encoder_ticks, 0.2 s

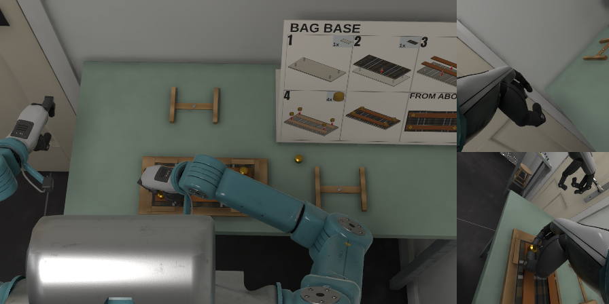R joints 43 19 -65 107 38 -66 5, 387 39 22, 0 0 -100, 42 91 0, 6, tips 18 32 107, 18 61 108, 7 45 69. L joints 38 70 -56 125 4 -44 72, 504 274 119, 41 -7 -91, -89 16 -42, 19, tips 17 -23 106, 17 -70 108, 6 -43 74. Torso joints 308. Base. Camera -52 -124 1310, 39 2 -92, 3 -100 -1
2536,2267,1305,3265,2481,1296,2109,6,18,32,107,18,61,108,7,45,69,2479,2846,1406,3472,2095,1549,2863,19,17,-23,106,17,-70,108,6,-43,74,308,0,0,2048

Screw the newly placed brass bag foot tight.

2537,2267,1304,3265,2481,1295,2110,10,19,29,106,18,64,108,7,45,69,2479,2846,1406,3471,2095,1549,2863,19,17,-23,107,17,-70,107,6,-43,74,308,0,0,2048
